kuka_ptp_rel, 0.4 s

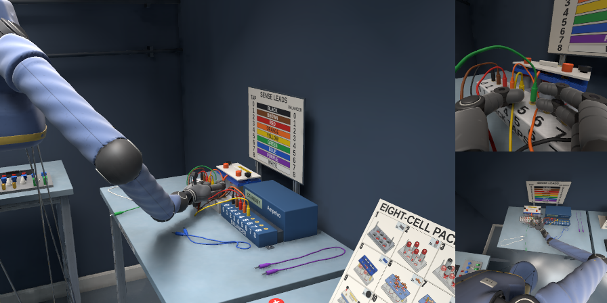R joints 40 52 -94 99 38 2 145, 775 -158 76, 79 62 -6, 62 -79 1, 21, tips 0 -23 158, 15 22 160, -15 19 160. Torso joints 930. Base. Camera 89 -1854 690, 39 89 -25, 91 -41 -2

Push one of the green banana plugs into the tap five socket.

PTP_REL {A1 0.41, A2 0.58, A3 0.50, A4 0.19, A5 -0.75, A6 0.13, A7 0.49}
GRIP(22.6)
SET_middle({middle_x 0.0, middle_y 1.0, middle_z 0.3})
